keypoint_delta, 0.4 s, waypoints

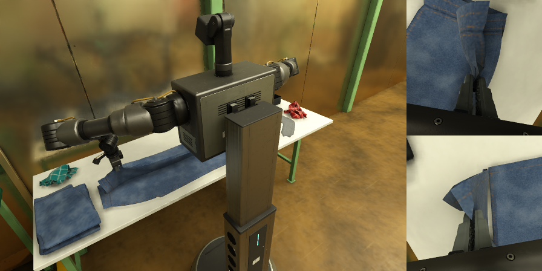R 195 798 1448, -15 96 23, 51 27 -81, 4. L -525 806 989, -14 96 23, -51 -27 81, 6. Base. Camera 964, -4 54 84, 100 7 0

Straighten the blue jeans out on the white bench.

R500500500503500496499498504 L500499500502502496497500503 B500500500
